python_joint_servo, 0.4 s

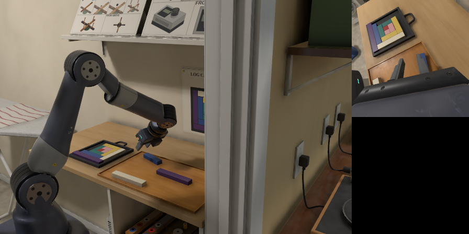R joints 19 36 86 47 72 63, 525 5 74, 15 68 -72, 98 -21 0, 34. Torso joints 438. Base. Camera -360 -835 591, 76 57 -31, 60 -80 -3
arm.servo_j([0.329, 0.620, 1.507, 0.817, 1.258, 1.092])
arm.gripper.move(0.034)
torso.move(0.438)
base.move(0.000, 0.000, 0.000)

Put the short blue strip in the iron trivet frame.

arm.servo_j([0.406, 0.717, 1.406, 0.791, 1.281, 1.074])
